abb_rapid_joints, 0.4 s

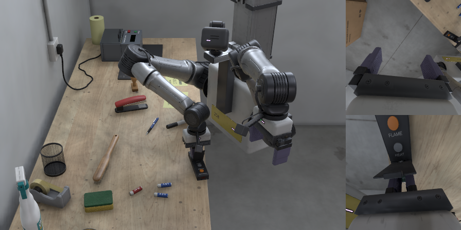R joints 117 3 -101 124 -73 66 43, 277 71 36, 1 4 -100, 95 -30 0, 13. L joints 153 -3 108 72 27 101 -71, 364 525 406, 0 0 -100, -11 -99 0, 94. Torso joints 200. Camera 1022 1184 1106, -42 -72 -56, -86 50 0
T_ROB_R: MoveAbsJ [117.1,3.1,-101.2,124.5,-73.4,66.0,43.1], vmax, fine, tool0;
T_ROB_R: g_MoveTo 12.9;
T_ROB_L: MoveAbsJ [153.5,-2.6,107.8,71.6,26.6,100.8,-71.0], vmax, fine, tool0;
T_ROB_L: g_MoveTo 94.0;
Set_torso [199.7];

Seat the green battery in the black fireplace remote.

T_ROB_R: MoveAbsJ [116.8,2.4,-101.3,123.5,-73.5,66.1,42.9], vmax, fine, tool0;
T_ROB_R: g_MoveTo 25.3;
